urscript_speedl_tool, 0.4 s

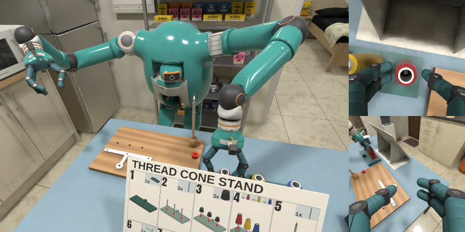R -425 282 563, 51 53 -67, -79 0 -61, 34, tips 0 -26 146, 12 25 147, -12 25 147. L 130 484 346, -5 94 -35, -99 0 13, 50, tips 0 34 146, 12 -33 147, -12 -33 147. Base. Camera 1409, -2 60 80, 100 4 0

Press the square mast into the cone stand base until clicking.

speedl(in_tool([0.000, 0.000, 0.000, 0.00, 0.00, 0.00]), a=5) # right
rq_move(186) # right
set_thumb([0.000, 0.000, 0.000]) # right
set_index([0.000, 0.000, 0.000]) # right
set_middle([0.000, 0.000, 0.000]) # right
speedl(in_tool([-0.026, 0.086, -0.130, 0.46, 0.33, -0.40]), a=5) # left
rq_move(203) # left
set_thumb([0.000, -0.031, 0.000]) # left
set_index([0.000, 0.031, 0.000]) # left
set_middle([0.000, 0.030, 0.000]) # left
set_base([0.000, 0.000, 0.000])
